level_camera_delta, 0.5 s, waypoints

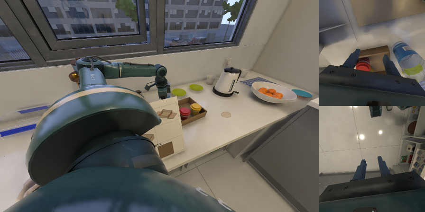R 416 356 -109, 1 100 0, -50 0 87, 34. L 34 422 539, 16 99 0, 1 -1 100, 68. Base. Head 60 40. Camera 561, 0 64 77, 100 0 0

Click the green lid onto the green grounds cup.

R500500500 L312525503499503514500 B500500500
